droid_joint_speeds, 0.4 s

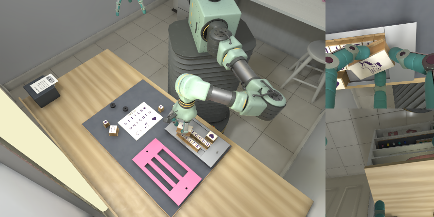R joints 111 36 -79 107 -117 136 115, 423 -158 236, 0 0 -100, 0 100 0, 142, tips 0 -82 147, 71 41 147, -71 41 147. L joints 87 105 -73 125 -128 123 -52, 253 523 97, 5 5 -100, 87 -49 2, 32, tips 0 23 145, 21 -11 146, -22 -12 146. Torso joints 259. Base. Camera 383 967 882, -6 -57 -82, -99 13 -1

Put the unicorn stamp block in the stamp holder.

[-0.01, 0.00, 0.00, 0.00, 0.00, -0.01, 0.00, 0.00, 0.000, 0.000, 0.000, 0.000, 0.000, 0.000, 0.000, 0.000, 0.000, 0.10, 0.45, -0.16, 0.37, 0.08, -0.19, -0.60, 0.88, 0.000, 0.000, 0.000, 0.000, 0.000, 0.000, 0.003, 0.000, -0.002, 0.004, 0.000, 0.000, 0.000]
